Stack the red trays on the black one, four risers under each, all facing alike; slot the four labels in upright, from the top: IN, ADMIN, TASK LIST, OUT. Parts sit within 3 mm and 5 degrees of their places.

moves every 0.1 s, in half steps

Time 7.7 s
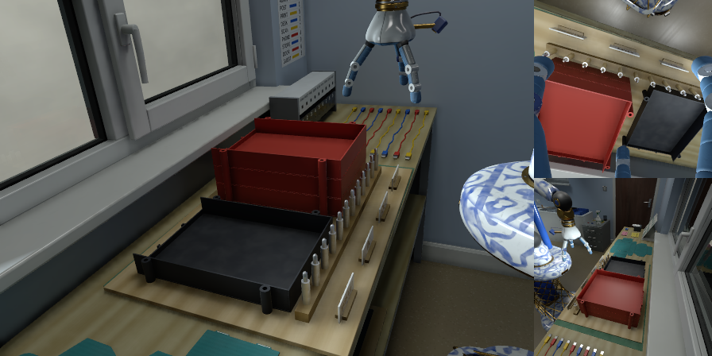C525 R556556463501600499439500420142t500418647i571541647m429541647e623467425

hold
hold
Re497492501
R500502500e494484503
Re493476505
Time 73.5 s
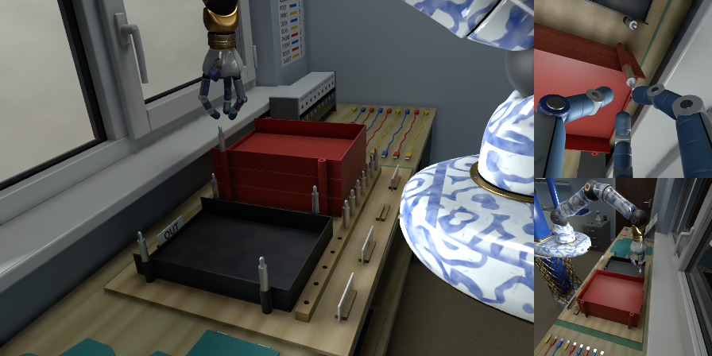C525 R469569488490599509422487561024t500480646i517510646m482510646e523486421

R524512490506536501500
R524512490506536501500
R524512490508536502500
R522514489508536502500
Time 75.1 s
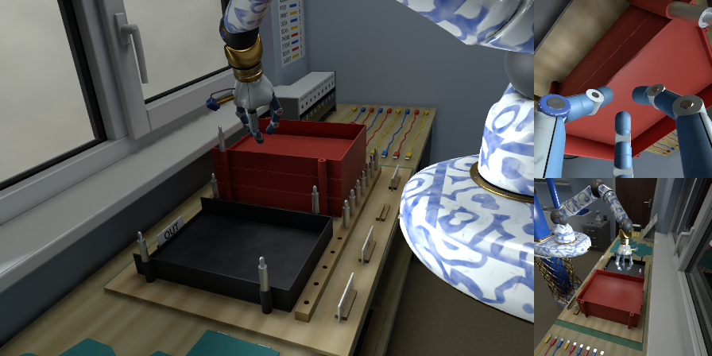C525 R490581480509595531517468593024t500480646i517510646m482510646e516485395

R523514492506536501500
R520516493506534501500
R517522494503526502500
R512528495503518502500
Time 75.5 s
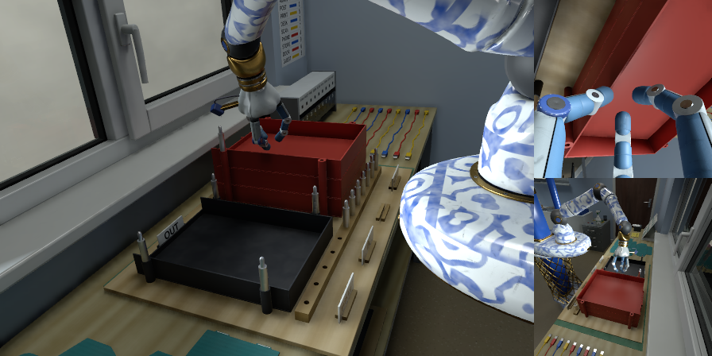C525 R494585479515594532537465586024t500480646i517510646m482510646e513490391

R507518499
hold
R500500500
hold
R500502500
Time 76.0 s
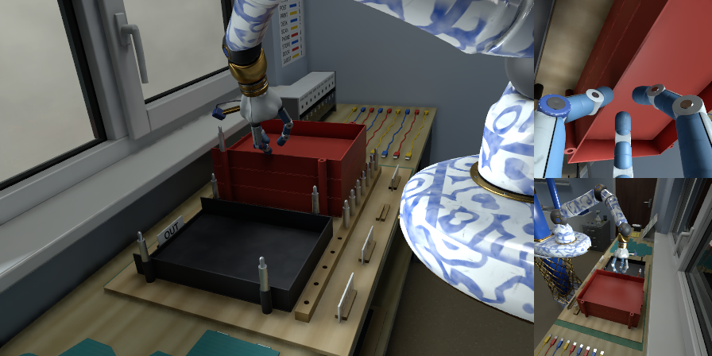C525 R495587479515593533539464585024t500480646i517510646m482510646e512491391

R501516498
R501532498
R500544500
R500548500e486532504
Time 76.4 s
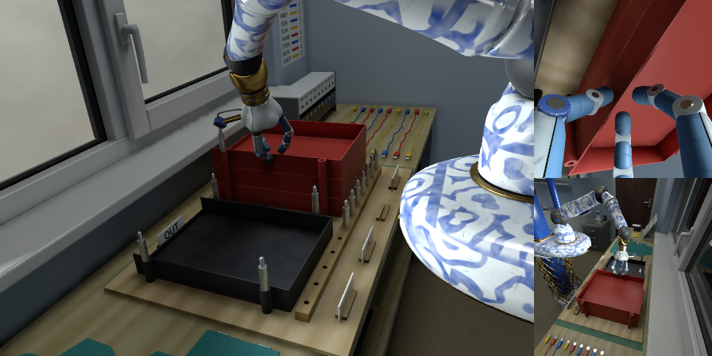C525 R495593479515593533539464585024t500480646i517510646m482510646e511494392

R500544500
R498534499500500500500
R501518498
hold
